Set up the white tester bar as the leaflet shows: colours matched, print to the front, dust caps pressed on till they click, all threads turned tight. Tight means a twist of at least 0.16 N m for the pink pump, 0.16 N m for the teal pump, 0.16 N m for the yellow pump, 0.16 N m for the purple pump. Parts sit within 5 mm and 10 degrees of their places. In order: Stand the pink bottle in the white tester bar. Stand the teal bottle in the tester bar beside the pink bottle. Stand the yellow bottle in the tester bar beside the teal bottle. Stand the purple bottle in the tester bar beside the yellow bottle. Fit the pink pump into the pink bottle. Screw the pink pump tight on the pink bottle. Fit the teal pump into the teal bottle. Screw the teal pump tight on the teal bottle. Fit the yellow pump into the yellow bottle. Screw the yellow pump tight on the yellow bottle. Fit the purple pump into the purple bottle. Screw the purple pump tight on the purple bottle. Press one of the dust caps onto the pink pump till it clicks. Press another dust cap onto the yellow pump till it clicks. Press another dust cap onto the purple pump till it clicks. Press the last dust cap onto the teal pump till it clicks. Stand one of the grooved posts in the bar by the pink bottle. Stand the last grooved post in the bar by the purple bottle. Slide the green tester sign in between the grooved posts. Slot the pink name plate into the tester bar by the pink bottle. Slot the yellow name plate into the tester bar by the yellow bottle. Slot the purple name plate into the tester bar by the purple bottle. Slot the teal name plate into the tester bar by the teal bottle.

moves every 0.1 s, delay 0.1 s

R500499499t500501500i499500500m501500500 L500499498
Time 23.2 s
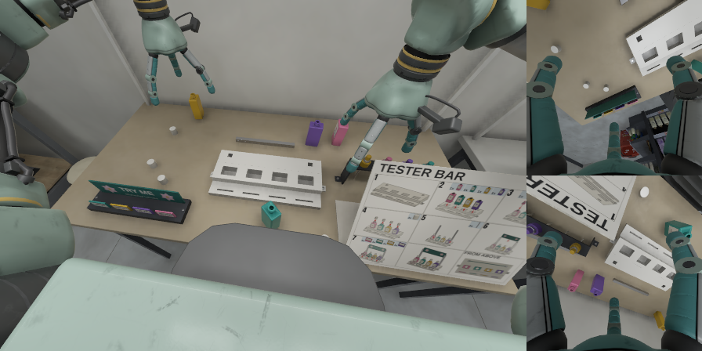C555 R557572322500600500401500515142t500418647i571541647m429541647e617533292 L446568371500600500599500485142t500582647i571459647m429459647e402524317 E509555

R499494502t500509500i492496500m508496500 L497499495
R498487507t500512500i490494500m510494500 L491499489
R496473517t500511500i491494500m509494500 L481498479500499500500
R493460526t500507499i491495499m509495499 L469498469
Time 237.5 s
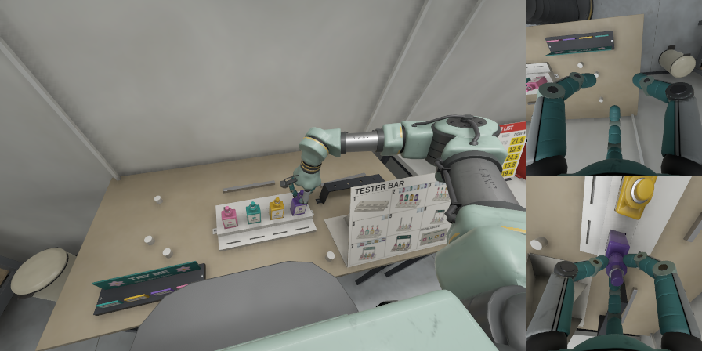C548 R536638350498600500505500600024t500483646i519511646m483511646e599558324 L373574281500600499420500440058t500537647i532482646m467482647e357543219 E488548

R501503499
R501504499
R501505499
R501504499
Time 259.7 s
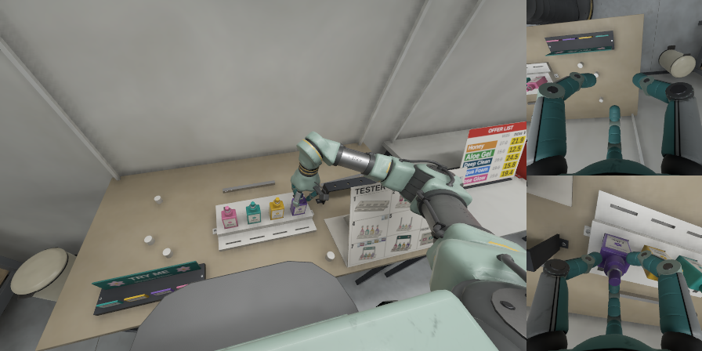C548 R536642351500600500400500495040t500472646i524514646m476514646e598585317 L373574281500600499420500440058t500537647i532482646m467482647e357543219 E488548

R501498499500443500500
R501499499500441500500
R501499499500440500500
R501499499500440500500
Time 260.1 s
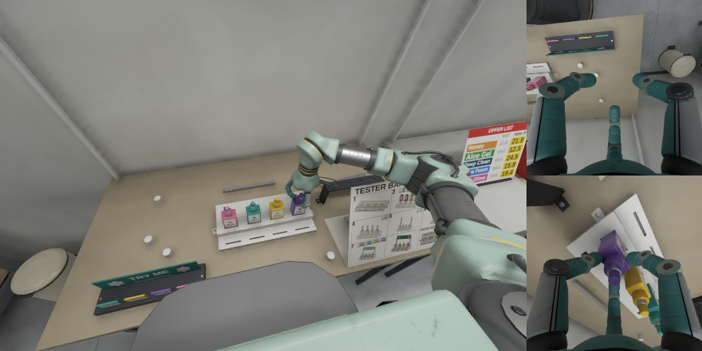C548 R536642350500600500428500430040t500472646i524514646m476514646e599579319 L373574281500600499420500440058t500537647i532482646m467482647e357543219 E488548

R501499499500440500500
R501499499500440500500
R501498499500440500500
R501498499500440500500
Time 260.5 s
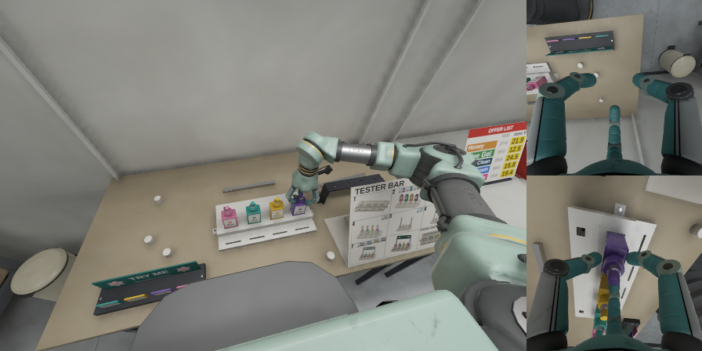C548 R536642350500600500497500400040t500472646i524514646m476514646e599573321 L373574281500600499420500440058t500537647i532482646m467482647e357543219 E488548

R501498499499440500500
R501499499499440500500
R501499500500440501500
R501499499500440501500
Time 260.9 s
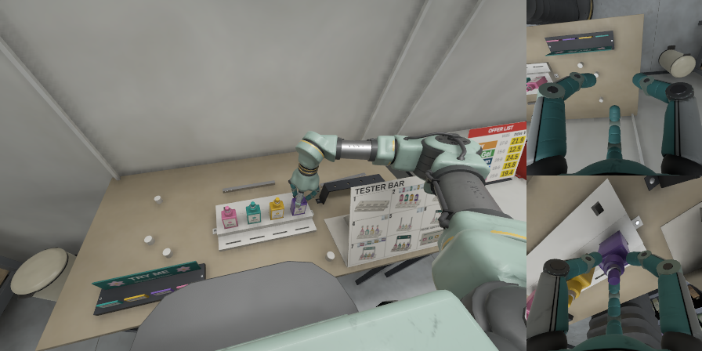C548 R536642350501600500568499427040t500472646i524514646m476514646e599568323 L373574281500600499420500440058t500537647i532482646m467482647e357543219 E488548

R501499499500440500500
R501499499500440500500
R501499499500440500500
R501499499500441500500
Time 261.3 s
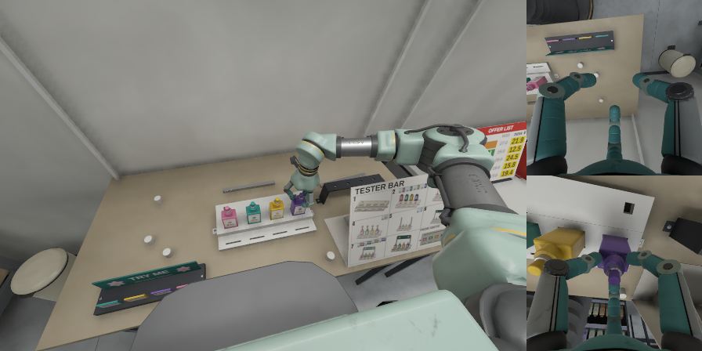C548 R536642350500600500600500495040t500472646i524514646m476514646e598563324 L373574281500600499420500440058t500537647i532482646m467482647e357543219 E488548

R501498499500440500500
R501498500500440500500
R501499499500440500500
R501499499500440500500
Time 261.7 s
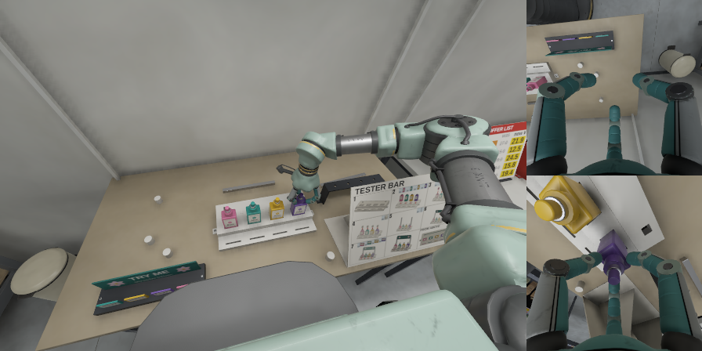C548 R536642351501600500575499566040t500472646i524514646m476514646e597558325 L373574281500600499420500440058t500537647i532482646m467482647e357543219 E488548

R501499499500443500500
R501499499499448500500
R501499499499462500500
R501499499500479500500
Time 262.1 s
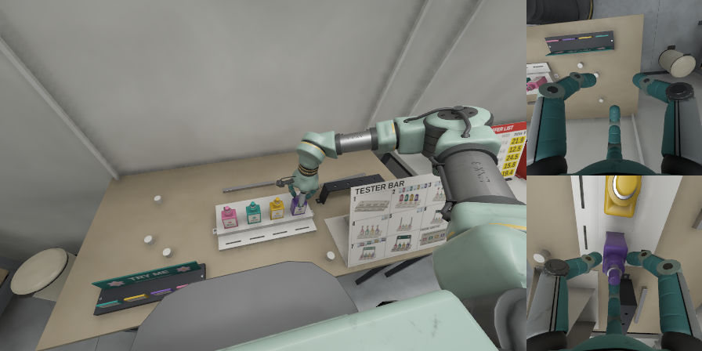C548 R536642350500600500515500599040t500472646i524514646m476514646e595554326 L373574281500600499420500440058t500537647i532482646m467482647e357543219 E488548

hold
hold
hold
Rt500504500i496498500m503498500
hold
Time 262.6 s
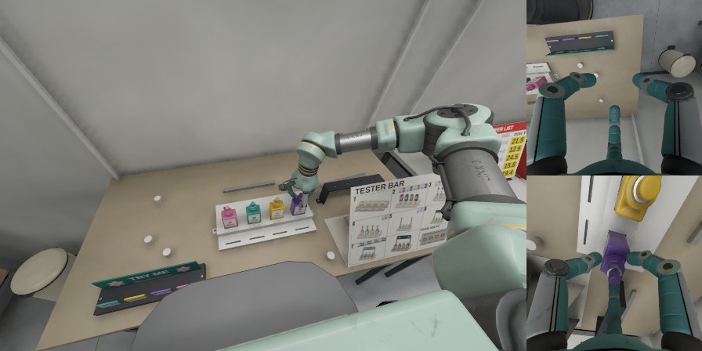C548 R536642350500600500503500600040t500472646i524514646m476514646e595553326 L373574281500600499420500440058t500537647i532482646m467482647e357543219 E488548

Rt500504500i496498500m503498500
Rt500504500i496498500m503498500
Rt500504500i496498500m503498500
Rt500504500i496497500m503498500
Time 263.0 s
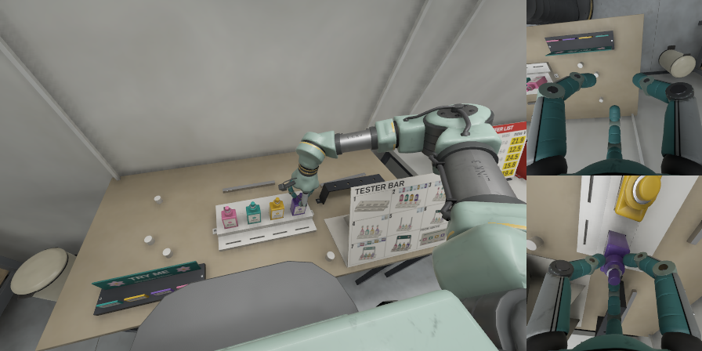C548 R536642350500600500503500600029t500478646i519511647m480511646e595553326 L373574281500600499420500440058t500537647i532482646m467482647e357543219 E488548

Rt500499500i500499500m504498500
Rt500505498i493496497m506497498
Rt500516493i480488489m518490490
Rt500521490i475486484m522487486
R501499499500508500500t500519490
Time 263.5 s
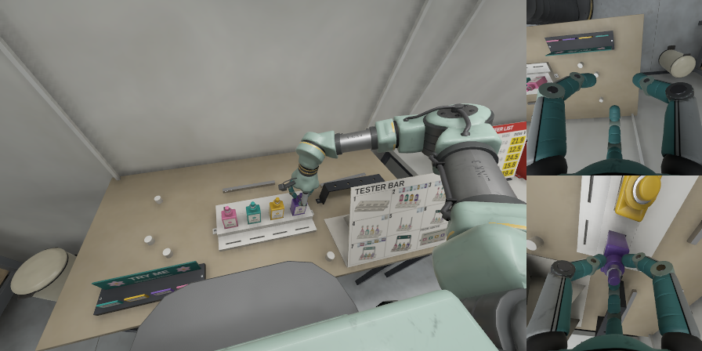C548 R536642350500600500503500600025t500480646i517510646m482510646e595553326 L373574281500600499420500440058t500537647i532482646m467482647e357543219 E488548

R501499499500523500500
R501499499500540500500t500518491i477487486
R502499499500552500500
R502500499500557500500
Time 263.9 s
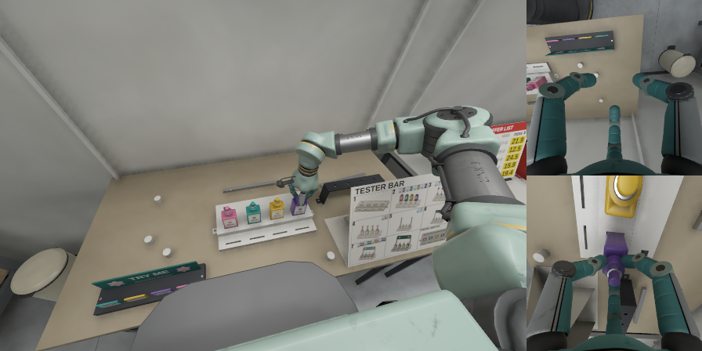C548 R536642350501600500528500596023t500481646i517510646m483510646e595555326 L373574281500600499420500440058t500537647i532482646m467482647e357543219 E488548

R502500499500559500500
R501499499501559500500t500519490i476486484m523486485
R501499499501560500500t500521488i473484481m526484482
R501499499500560500500t500524486i470483478m528483479
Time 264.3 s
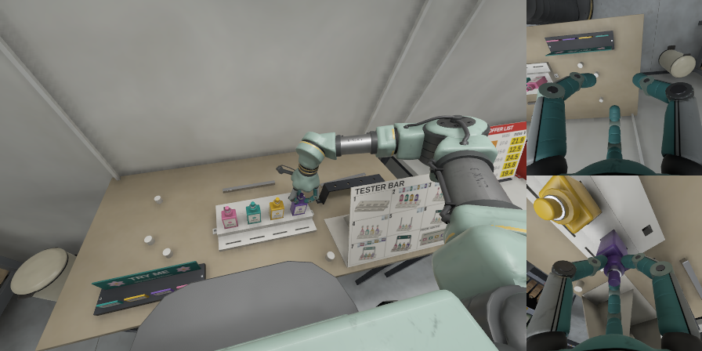C548 R536642351500600500586500552023t500481646i517510646m483510646e597559325 L373574281500600499420500440058t500537647i532482646m467482647e357543219 E488548

R501499499500560501500i469482476m529482478
R501499499500559500500t500524486
R501499498500559500500
R501499499500559500500
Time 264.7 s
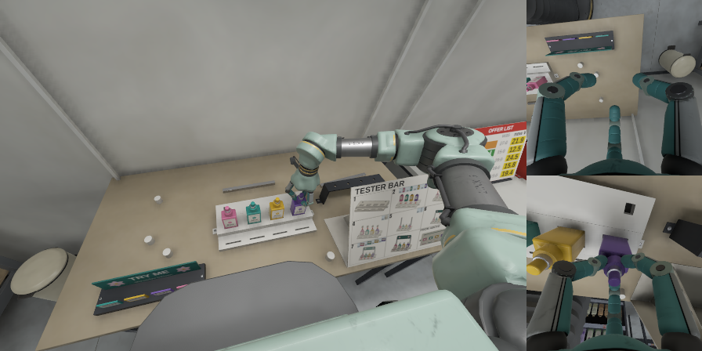C548 R536642351500600500597500478023t500481645i517509646m483510645e598564324 L373574281500600499420500440058t500537647i532482646m467482647e357543219 E488548

R501499499500560500500
R501500499500560500500
R501500499500560500500
R501499499500559500500
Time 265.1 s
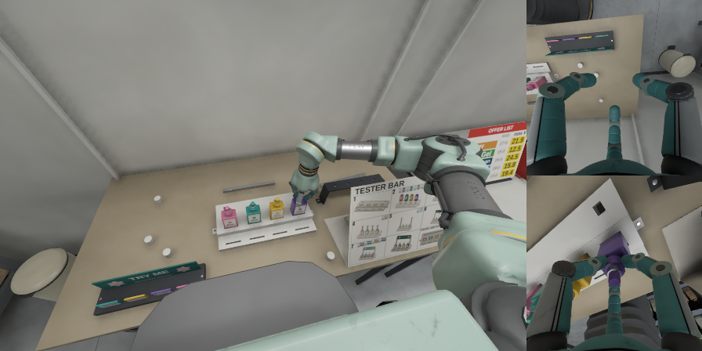C548 R536642351500600500555500416023t500481645i517509646m483510645e599569322 L373574281500600499420500440058t500537647i532482646m467482647e357543219 E488548

R501499499500559500500
R501499499500559500500i468483477m528481479
R501499499500560500500
R500499499500560500500
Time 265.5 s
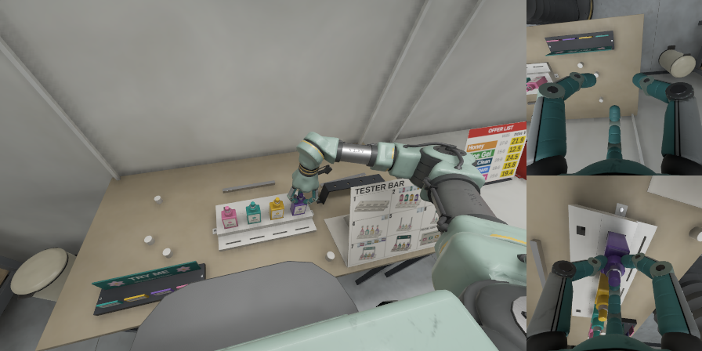C548 R536642351500600500492500400023t500481645i517509646m483510645e599574321 L373574281500600499420500440058t500537647i532482646m467482647e357543219 E488548

R500499499500560500500t500522488i471484480m526483482
R501499499500556500500t500524486i469483477m529482479
R501499499500551500500t500522488i471484480m526483482
R501499499500541500500t500517492i477488486m520486488
